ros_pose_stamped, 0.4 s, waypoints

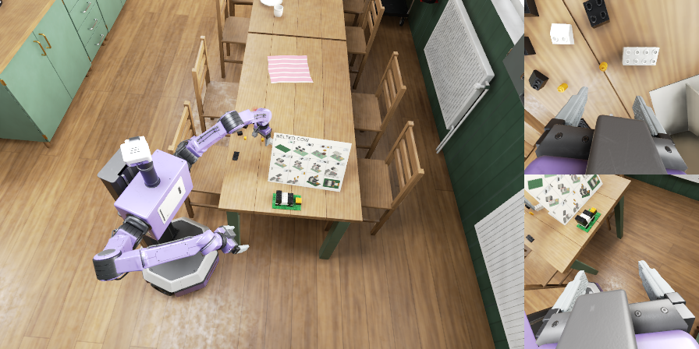R 505 -70 1091, 31 57 -76, 88 -48 0, 94. L 302 662 822, 0 -1 -100, 95 -33 0, 83. Base. Camera 772 -557 2431, -19 51 -84, 91 40 4
right_pose: {position: {x: 0.5052, y: -0.0704, z: 1.0913}, orientation: {x: -0.807, y: -0.479, z: -0.296, w: 0.177}}
right_gripper: {position: 0.0940}
left_pose: {position: {x: 0.3016, y: 0.6623, z: 0.8219}, orientation: {x: 0.814, y: 0.581, z: -0.004, w: 0.003}}
left_gripper: {position: 0.0833}
base: {forward: 0.0000, left: 0.0000, turn_left: 0.000}

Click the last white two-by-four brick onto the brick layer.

right_pose: {position: {x: 0.5056, y: -0.0705, z: 1.0912}, orientation: {x: -0.807, y: -0.479, z: -0.296, w: 0.176}}
left_pose: {position: {x: 0.3636, y: 0.7198, z: 0.8053}, orientation: {x: 0.759, y: 0.652, z: 0.000, w: 0.001}}
base: {forward: 0.0001, left: 0.0000, turn_left: 0.000}
